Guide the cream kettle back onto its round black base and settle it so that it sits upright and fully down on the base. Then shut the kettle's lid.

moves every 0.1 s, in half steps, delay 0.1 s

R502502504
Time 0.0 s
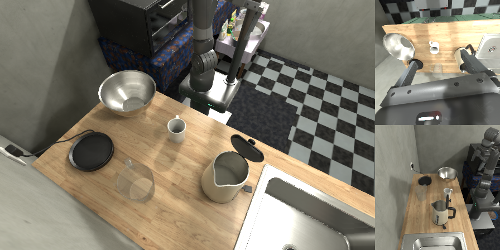C558 R535583389485598492594512469110e518568483

R504506498500504500500
R507510493497512500496
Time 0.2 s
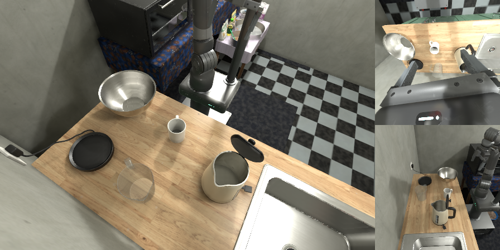C558 R535583390485599492594512468110e518568484

R514518483493526499500
R518526476489542497496
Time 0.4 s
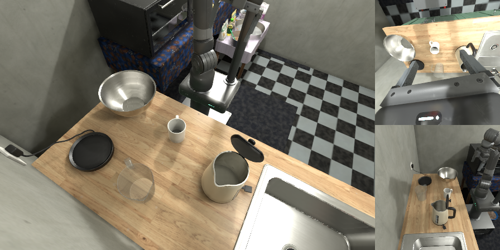C558 R535584388484598492592511462106e519568483

R525534468486556498500
R527538463483564498496
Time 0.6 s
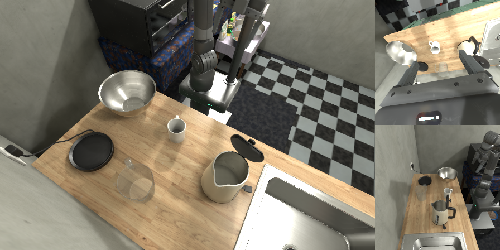C558 R538587385484598490584508446102e520568482

R529540458482568496500
R527542457480570495496
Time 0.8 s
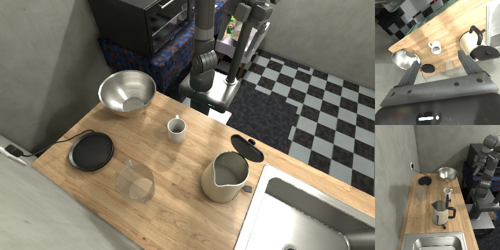C558 R541591380482598488567503426098e523568481

R529542458480570495500
R530540460479570493496
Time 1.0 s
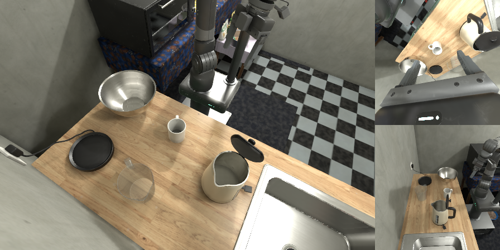C558 R543596375480597485545496411094e525567478

R529540458480568492500
R529540458479568491496
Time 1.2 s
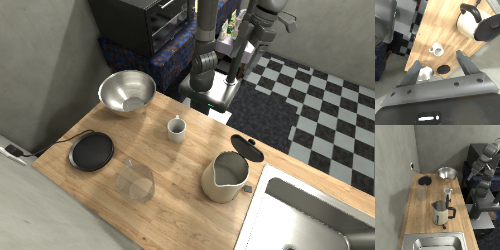C558 R547600370479596483520487403090e527567476

R529542458479570491500
R527540460477568489496
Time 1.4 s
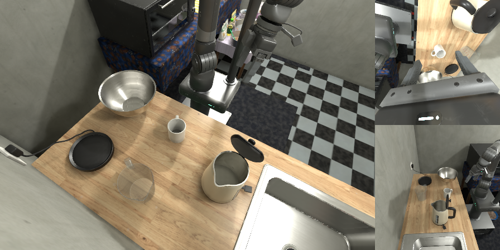C558 R550604365477596481494479402086e530566472

R529540458476568491500
R530540460476568488495
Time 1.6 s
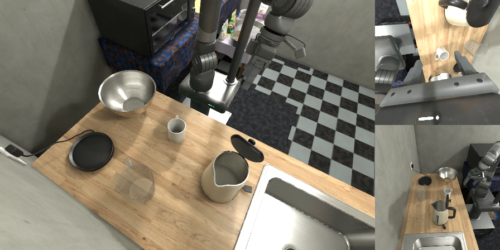C558 R552609360476595479469472409082e532566469

R529540458476568488500
R529540458474568486496
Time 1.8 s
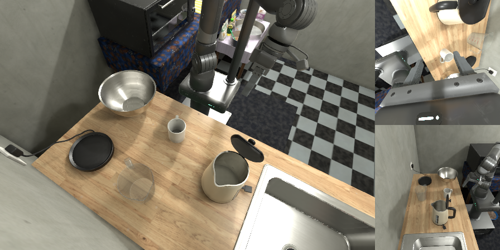C558 R555613356475594477445466423077e534566465

R529542458474566486500
R527540460473566485496
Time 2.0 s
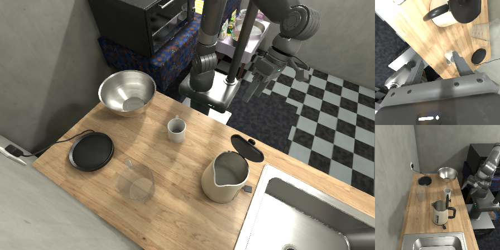C558 R558617351473593475426463443073e536567461

R529540458474566484500
R529540458473566482497
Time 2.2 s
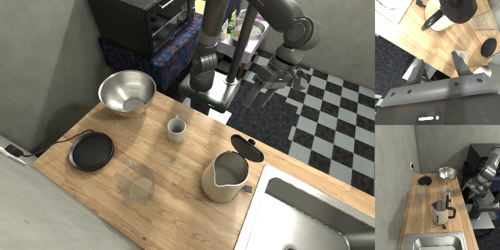C558 R561621346472592472413463467069e538567457

R526542458473566482500
R520544458473564482500
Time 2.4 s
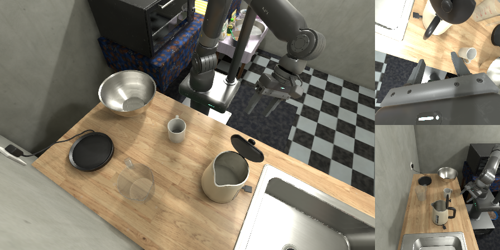C558 R564626341470591470406467494066e540568453

R513546457471564481500
R508546460468564481500
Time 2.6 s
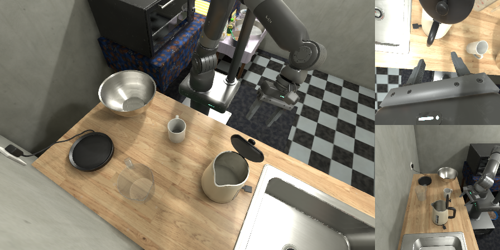C558 R566631336469590468405474520066e543569448

R499544463471560481500e526512461
R492540470476552482500
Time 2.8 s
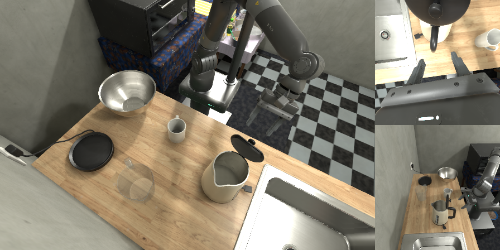C558 R567636331468588466412485544066e545570445

R491532480480540486500
R490520488486526492500
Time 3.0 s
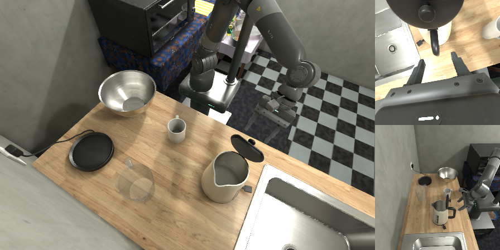C558 R565640328467587464421495561066e547571443

R494512494493512496500
hold
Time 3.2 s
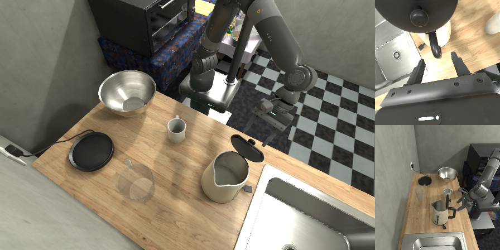C558 R564641327466587463426500567066e548571442

hold
R500500503500500500500
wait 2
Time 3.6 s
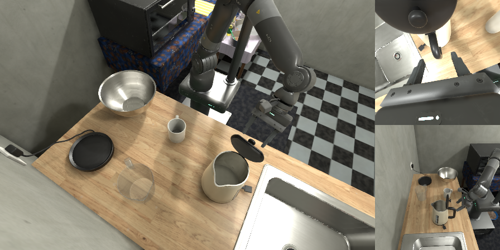C558 R564642326466587463426500567066e548571442

R503502506
hold
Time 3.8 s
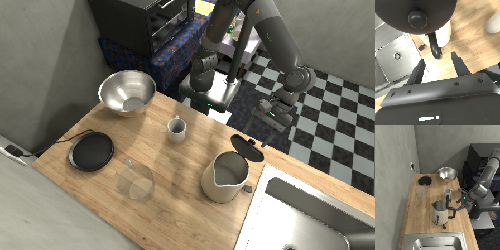C558 R564642326466587463426500567066e548571442

hold
R501504501500500500497
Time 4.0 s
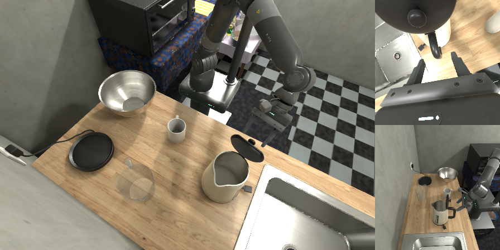C558 R564642327466587463426500567066e548571442

R497512497
R491522489500502500490
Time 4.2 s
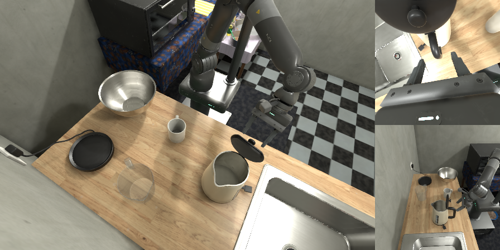C558 R564642326467587463426500567066e548571442

R487536479
R482548472500500500483
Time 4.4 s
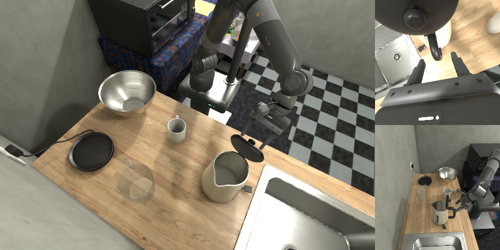C558 R563645325466587463427500568061e548571440

R477558469
R475562471500500500497
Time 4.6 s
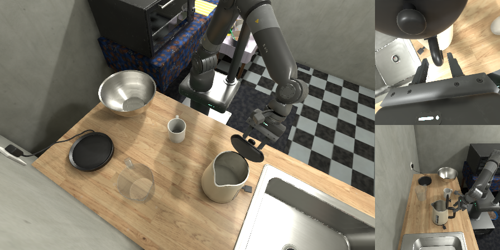C558 R561651321466587464427500568049e549573437

R480554478
R486542486
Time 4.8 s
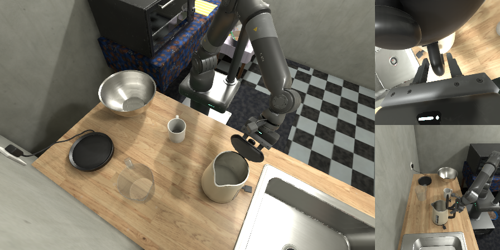C558 R558657318466587464427500568046e550574433

R490532490
R493522493
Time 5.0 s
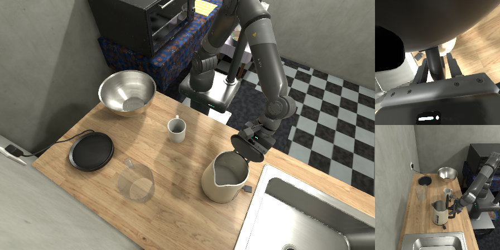C558 R556661316466587464427500568046e551575431

R496512499
hold
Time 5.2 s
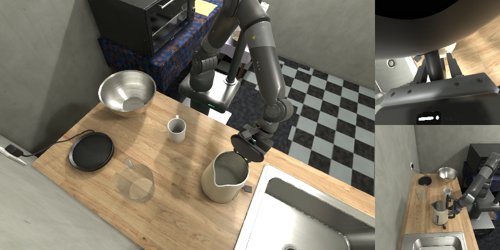C558 R555663315466587464427500568046e551576429

hold
R503500503499500501460
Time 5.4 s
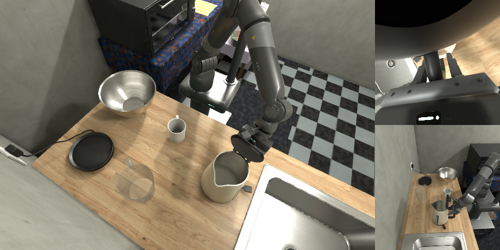C558 R555663315466587464427500568046e551576429

R503502503499500501460
R501502501500500500460
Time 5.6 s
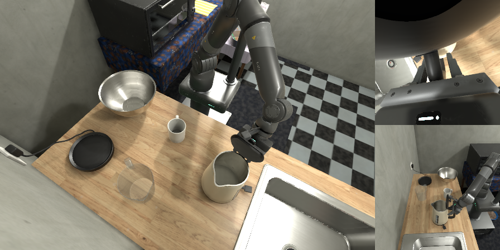C558 R555663315466587463427500568046e551576429

R501500501500500500460
R501500501500500500466
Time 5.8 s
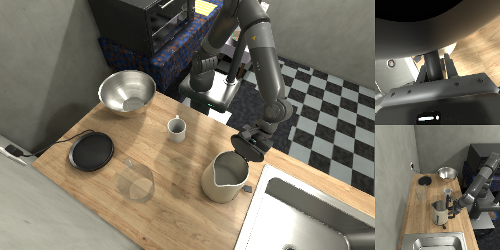C558 R555664315466587463427500568030e551576429

hold
hold
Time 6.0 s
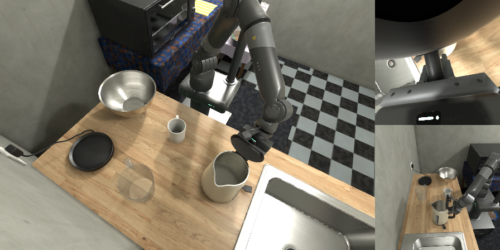C558 R555663315466587463427500568024e551576429

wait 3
R500490503
R500478503499500501500
